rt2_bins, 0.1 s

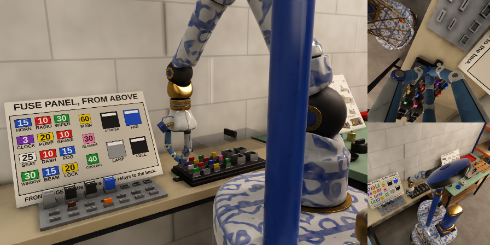R 380 180 86, 0 1 -100, 98 20 0, 1, tips 0 -11 146, 6 5 145, -5 5 145. Base. Camera -384 394 376, 94 -27 -22, -29 -96 -3

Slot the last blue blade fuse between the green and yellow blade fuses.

0 131 112 126 128 128 128 251 128 128 128 128 128 128 128 128 128 128 128 128
